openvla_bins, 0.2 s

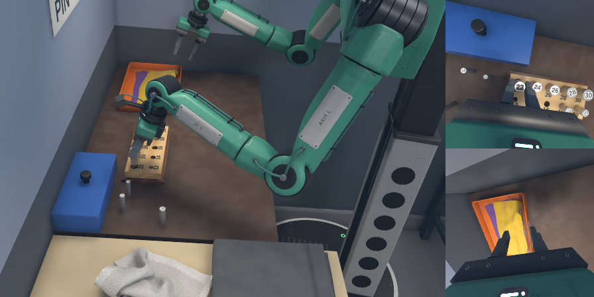R -142 -342 1734, -39 74 55, 92 31 24, 45. L -241 5 1316, -45 71 54, 0 -60 80, 21. Base. Camera 899, 8 -80 -60

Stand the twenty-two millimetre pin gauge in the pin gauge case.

128 128 128 128 128 128 104 128 129 130 128 128 128 26 128 128 128
